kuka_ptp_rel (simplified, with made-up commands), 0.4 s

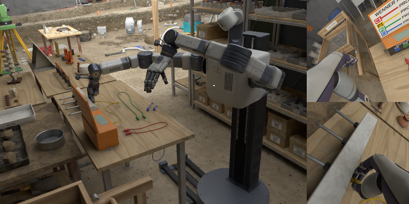R joints 85 67 -89 48 68 -80 88, 537 -709 852, 13 22 -97, -20 -95 -25, 7, tips 13 34 123, 24 56 125, 5 57 125, -10 43 56, -22 42 51. L joints 120 6 -86 93 83 -93 87, 490 -95 1109, 0 0 -100, -100 0 0, 96, tips 15 12 123, 21 -106 124, 4 -106 125, -13 -107 122, -28 -104 102. Torso joints 598. Base. Camera 1256 889 1600, -55 -73 -42, -78 62 -7

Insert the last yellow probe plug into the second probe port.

R: PTP_REL {A1 -0.09, A2 -3.40, A3 0.30, A4 -4.45, A5 -0.20, A6 -0.71, A7 1.81}
R: GRIP(0.0)
L: PTP_REL {A1 -0.14, A2 0.04, A3 -0.08, A4 -0.19, A5 -0.06, A6 0.13, A7 -0.21}
